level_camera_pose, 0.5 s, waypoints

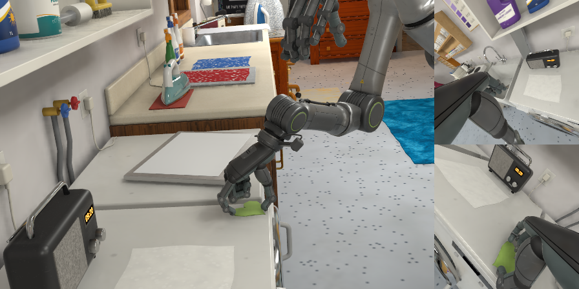R 28 554 1149, 1 100 0, -98 1 -20, 39, tips 18 16 137, 18 94 136, 7 52 81, -12 48 72, -25 48 65. L 157 141 916, 0 100 0, 76 0 65, 114, tips 18 13 147, 25 -124 148, 5 -124 149, -15 -125 145, -33 -123 122. Camera 563, -3 32 95, 100 8 0
R507639537501600500402501480039t500500500i500500500m500500500r500500500l500500500 L539535479500600500576500565114t500500500i500500500m500500500r500500500l500500500

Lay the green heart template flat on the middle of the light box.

R507626537500600500402500480024t500510499i501490498m501501494r500501496l500501496
